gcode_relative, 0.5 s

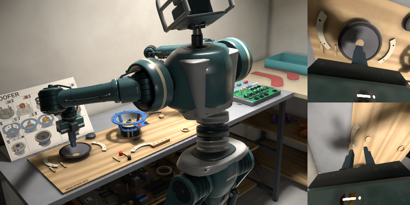R 558 -205 156, 0 -1 -100, -91 -41 0, 30. L 476 321 64, 1 -1 -100, 0 -100 1, 0. Base. Camera -864 908 776, 74 -58 -36, -63 -77 -6

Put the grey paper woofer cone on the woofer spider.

T2 G91 G1 X-2.7 Y-4.0 Z-39.5 A0.6 B0.1 C0.0 S0.0
